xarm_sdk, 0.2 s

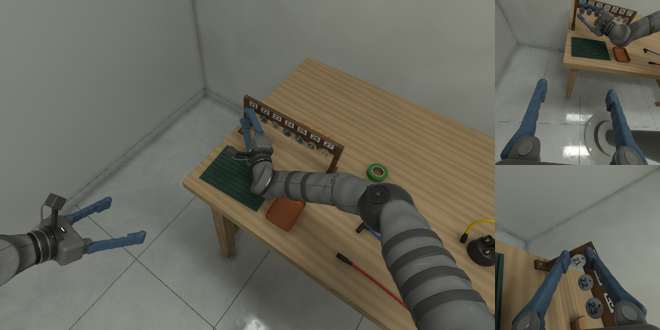R 796 59 112, 97 25 0, 7 -30 95, 31. L 415 349 155, 59 -52 -62, -63 -77 5, 124. Camera 132 42 829, 56 1 -83, 3 -100 0
right.set_servo_cartesian([796.5, 59.0, 112.2, 89.7, -17.8, 104.4])
right.set_gripper_position(211)
left.set_servo_cartesian([414.6, 348.7, 154.9, 175.6, -51.6, -36.0])
left.set_gripper_position(850)

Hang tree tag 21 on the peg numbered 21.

right.set_servo_cartesian([800.4, 55.4, 111.7, 89.7, -17.8, 104.4])
right.set_gripper_position(191)
left.set_servo_cartesian([414.6, 348.6, 154.9, 175.5, -51.6, -35.9])
